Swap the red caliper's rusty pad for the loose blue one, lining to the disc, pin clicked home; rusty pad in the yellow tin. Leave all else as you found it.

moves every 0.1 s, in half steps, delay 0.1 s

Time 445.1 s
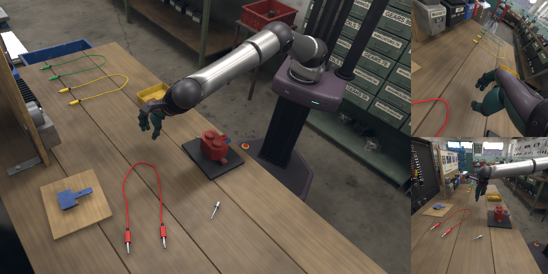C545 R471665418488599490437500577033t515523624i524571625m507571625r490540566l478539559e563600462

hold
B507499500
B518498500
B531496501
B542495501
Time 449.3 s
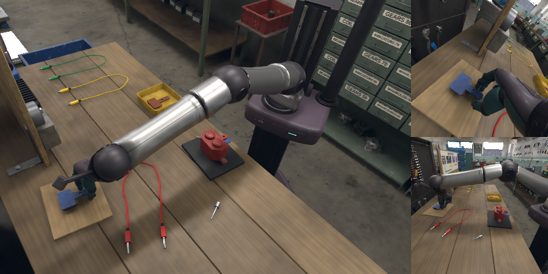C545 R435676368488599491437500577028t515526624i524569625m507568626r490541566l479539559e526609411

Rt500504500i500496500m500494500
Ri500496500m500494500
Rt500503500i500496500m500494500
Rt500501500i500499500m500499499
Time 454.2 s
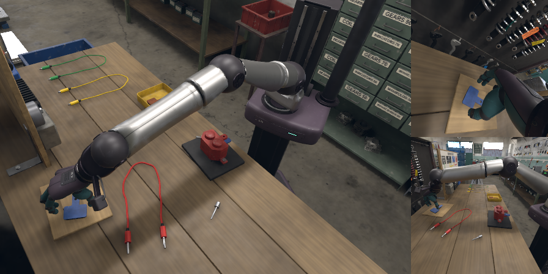C545 R431670352495599513403498477069t515504624i524588625m506589625r490540566l479539559e523605416

hold
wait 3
R501516502
R499534502499500502500
R499544502
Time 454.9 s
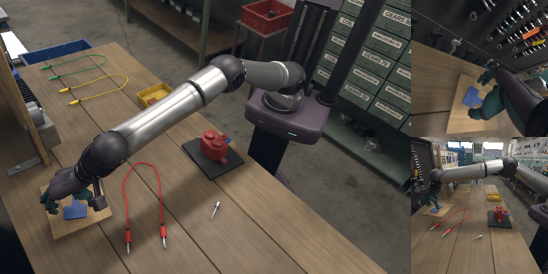C545 R431671352495599513403498477069t515504624i524588625m506589625r490540566l479539559e523606416

R500540500
R501524502
R501512502
hold
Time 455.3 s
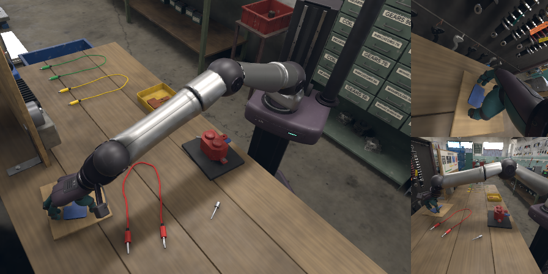C545 R431677352494599513403497477069t515504624i524588625m506589625r490540566l479539559e523608416

hold
hold
Rt500507500i500495500m500495500
hold
Rt500506500m500495500
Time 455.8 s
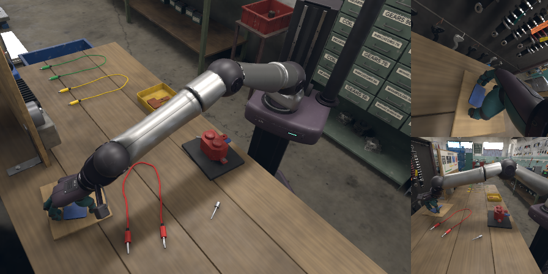C545 R431678352494599513403497477061t515509624i524585625m506585625r490540566l479539559e523608416

Rt500505500i500495500m500495500
Rt500504500i500495500m500495500
Rt500504500i500495500m500495500
Rt499500500i500499500m500499500
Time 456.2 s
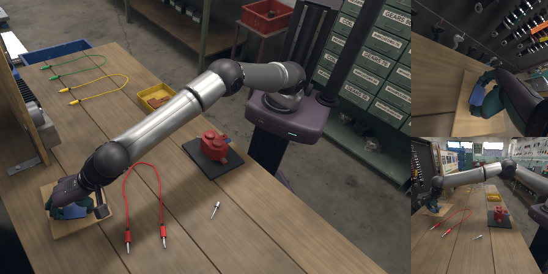C545 R431678352494599513403497477054t515512624i524581626m506581626r490540566l479539559e523608416

Rt500506500i500498500m500498500r500500499
Rt501512499i500496500m500496499r500500497l500500497
Rt501516498i499494499m500494498
Ri499493499m500493498r500500497
Rt501515498i499491499m500492498r500500497l501501498
Rl501501498
R502498501r500500497l501501498
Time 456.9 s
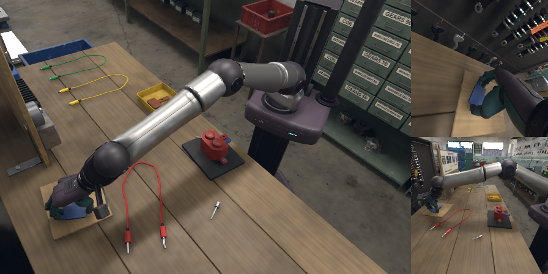C545 R431678352494599513403497477051t515514624i523580625m506580625r490540562l479540556e523608416

Rm500492499r500501497l500500498
hold
Rr500501497l500500498
R501492502498500499500
R501482502493500496500
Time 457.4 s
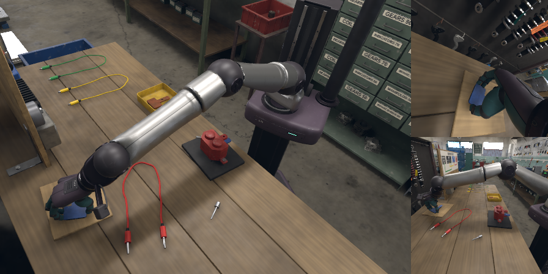C545 R431678352494599513403497477051t515514624i523580625m506580625r490541558l479540553e523608416

R498474508490500493500i500492499r500501499l500501499
R491472514486500491500
R483478522486500491500
R477486526487500494500r500501499
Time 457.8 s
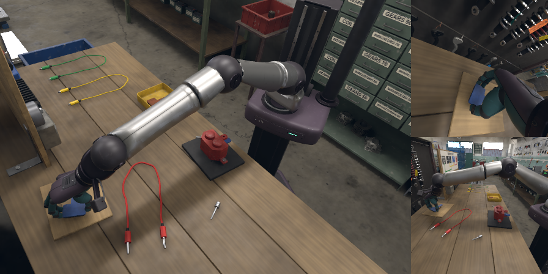C545 R430675353498600507403500477051t515514624i524580625m506580625r490542557l478541551e521606419

R472492531491500495500
R471496533493500496500
R477498528495500496500
hold
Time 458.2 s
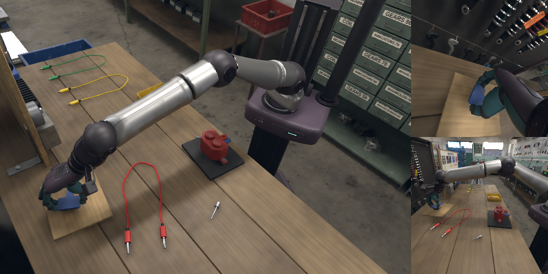C545 R426673357501600502403501477051t515514624i524580625m506580625r490542556l478541551e518606423

R496498507
hold
hold
hold
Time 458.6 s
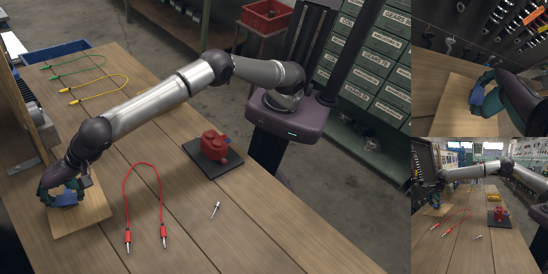C545 R424674359502600500403502477051t515514624i524580625m506580625r490542556l478541551e517607424

R503502503
R504506501501500502500
R504510501503500503500
R504510499
R504508501
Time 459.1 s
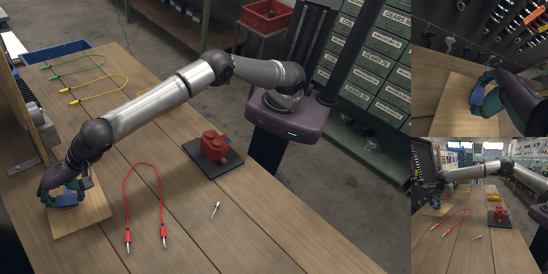C545 R424675359501600501403502477051t515514624i524580625m506580625r490542556l478541551e517606424

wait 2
Rt501511499i499494500m500494499
Rt500504500i500498500m500498500
Rt500499500i500501500m500501500
Rt500497500i500503500m500503500
Rt500495500i500505500m500505500
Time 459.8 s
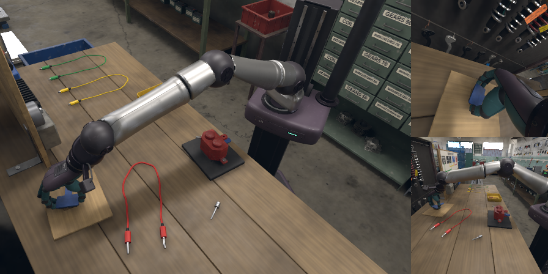C545 R424676359501600502403501477054t515512624i524581625m507582626r490542556l478541551e517607424

Rt500493500i500507500m500507500r500500503l500499501
Rt500495500i500504500m500504500r500499504l501498505
Rr500498507l500499504
R501494502r500500504l500499503
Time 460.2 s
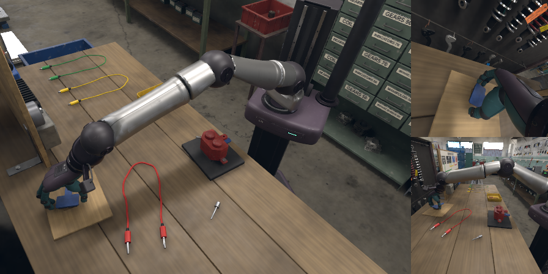C545 R424676359501600502403501477066t515507624i524588625m507588626r490542558l478540553e517607424

R500478506r500500504l500500502
R499460516r500500502e498484514
R493454537l500500502e497470530
R488462559498500501500r500500502e497456545
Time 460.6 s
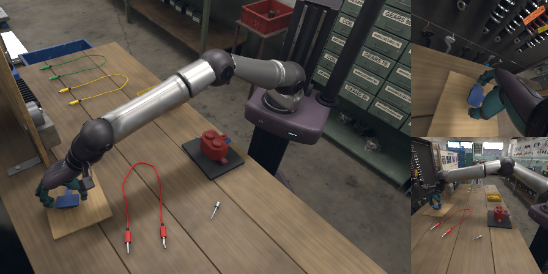C545 R424673360501600502403501477067t515506624i524588625m507588626r490541564l478540557e517605424

R485472571497500503500r500500502l500500502e497452549
R488478567r500499501e498458547
R492486546r500499501l501500501
R497492524
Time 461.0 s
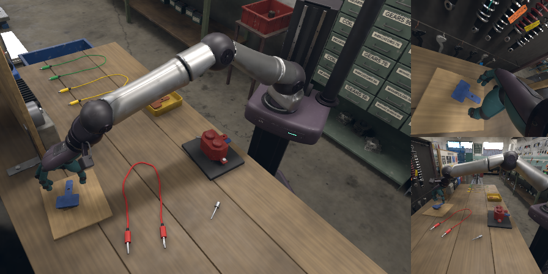C545 R422668370500600501403500477067t515506624i524588625m507588626r490541566l478540559e517598432

hold
R501496502
hold
hold
hold
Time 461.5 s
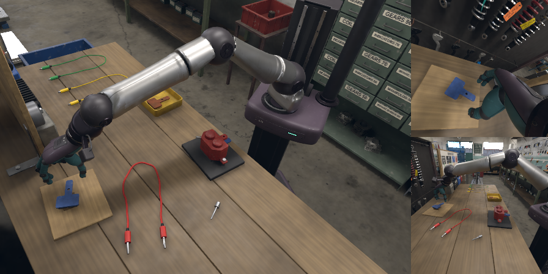C545 R421667373500600501403500477067t515506624i524588625m507588626r490540566l479540559e517596434

R502516501498502499500t500506500i500494500m500494500
R502534499t500512500i500488500m500488500
R502546499t500512500i500488500m500488500
R502544499t500511500i500488500m500487500
R503530503t500509500i500495500m500494500
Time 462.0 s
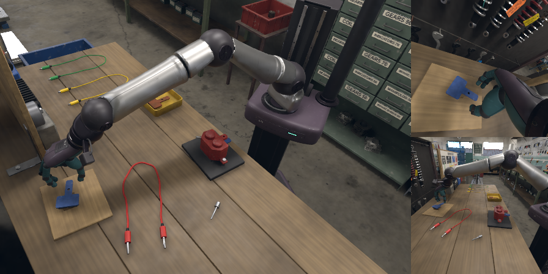C545 R421672373500600500403500478047t515515624i524577626m507577626r490540566l479540559e516598434

Rt499502500i500494500m500495500
Rt499503500
Rt500501499m500497499
R502498501t501508498i499496499m500495498r500500498l500500499
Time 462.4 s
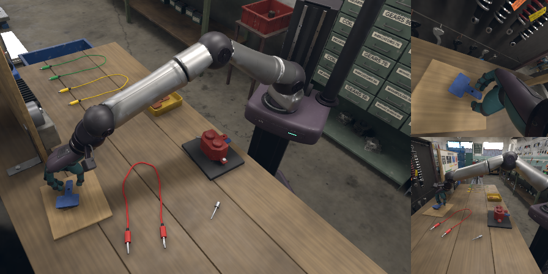C545 R421676373500600500403500478033t515522625i524569626m507570626r490540566l479540559e516599433

Rt500502500i500499500m500499500r499500500l500499500
Rt500505499i499498499m500498499r500500499l500500499
Rt499498501i500502500m500502501r500500501l500500501
hold
hold
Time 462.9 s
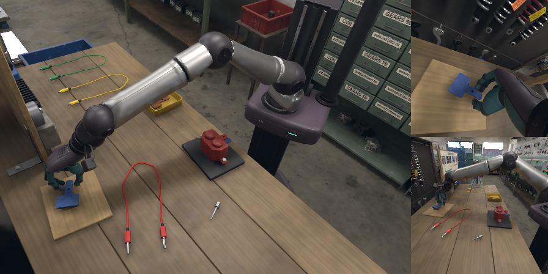C545 R421676373500600500403500478028t515525624i523568625m507568625r490540566l479539559e516599433

Rt500504500i500497500m500495500
hold
Rt500505500i500496500m500495500
Rt500504500i500496500m500495500
Rm500495500
